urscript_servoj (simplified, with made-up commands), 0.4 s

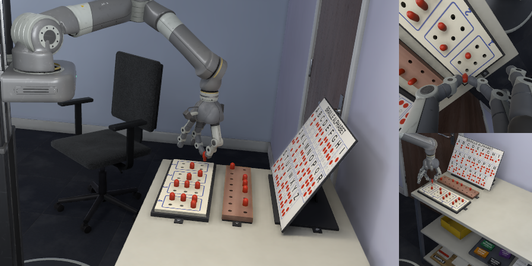R joints -38 74 -67 105 58 76 160, 583 -99 898, 1 0 -100, -44 90 0, 9, tips 0 -18 175, 30 97 175, 0 14 178, -30 98 175. Torso joints 858. Camera 199 -1419 1426, 25 91 -32, 97 -24 7
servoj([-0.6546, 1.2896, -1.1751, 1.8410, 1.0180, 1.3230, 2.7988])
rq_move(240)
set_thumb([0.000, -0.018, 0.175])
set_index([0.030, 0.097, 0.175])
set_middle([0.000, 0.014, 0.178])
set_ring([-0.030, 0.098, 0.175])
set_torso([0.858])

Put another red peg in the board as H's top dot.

servoj([-0.6580, 1.3067, -1.1565, 1.8521, 1.0453, 1.3069, 2.7929])
rq_move(255)
set_thumb([0.000, -0.009, 0.172])
set_index([0.030, 0.095, 0.176])
set_middle([0.000, -0.003, 0.171])
set_ring([-0.030, 0.094, 0.176])
